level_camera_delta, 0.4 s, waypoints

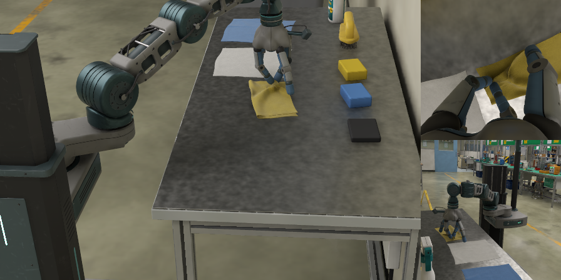R 142 809 1797, 4 100 2, -92 4 -38, 0, tips 0 -9 160, 98 0 155, 0 9 160, -98 0 155. Camera 837, -2 49 87, 100 4 0

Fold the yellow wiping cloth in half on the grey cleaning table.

R504483500500500500540t500474497i523500485m500526496r477500485
